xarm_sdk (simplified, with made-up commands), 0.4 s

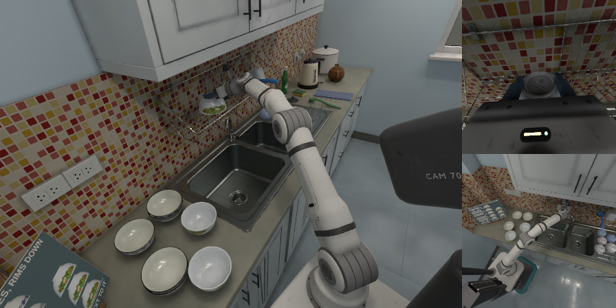R 889 -234 1201, 91 21 -35, 23 -97 0, 66. Base. Camera -4 398 1630, 63 -50 -59, -67 -74 -8
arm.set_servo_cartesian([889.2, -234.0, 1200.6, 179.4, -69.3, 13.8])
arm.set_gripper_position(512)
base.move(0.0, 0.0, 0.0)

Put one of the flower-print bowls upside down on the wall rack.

arm.set_servo_cartesian([888.5, -233.6, 1172.2, 179.4, -69.4, 13.7])
arm.set_gripper_position(414)
base.move(0.2, 0.0, 0.0)
